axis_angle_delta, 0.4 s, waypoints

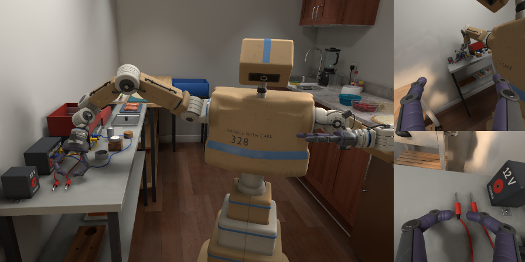R 406 -633 27, 70 14 -70, 31 -94 12, 23, tips 0 -20 130, 0 19 130. L 258 150 215, 7 -99 -7, -96 -5 -27, 126, tips 0 75 146, 0 -74 147. Base. Camera 1151 4 525, -92 -22 -34, -24 97 3

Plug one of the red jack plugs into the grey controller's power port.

right position: 1.0 0.3 -2.1; rotation: 0.25 0.66 -0.71 0.6; gripper: 2.3; thumb: 0.0 0.0 0.0; index: 0.0 0.0 0.0
left position: 0.0 0.0 0.0
base: 0.0 0.0 0.0
